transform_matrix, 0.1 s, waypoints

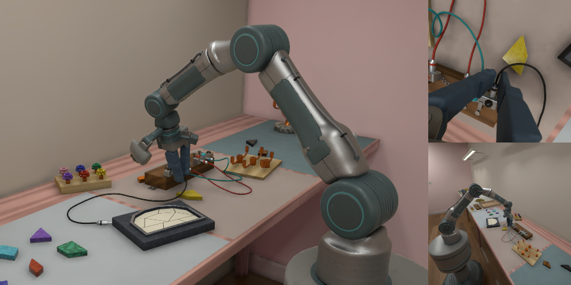R 611 -192 48, -9 -26 -96, 7 96 -26, 9. Base. Camera -200 1020 604, 48 -83 -29, -86 -51 3
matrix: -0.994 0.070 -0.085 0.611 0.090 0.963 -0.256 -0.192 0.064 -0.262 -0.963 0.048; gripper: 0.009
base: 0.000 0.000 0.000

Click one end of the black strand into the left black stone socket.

matrix: -0.995 0.070 -0.078 0.612 0.088 0.963 -0.256 -0.191 0.057 -0.261 -0.964 0.047; gripper: 0.019
base: -0.001 0.001 0.000
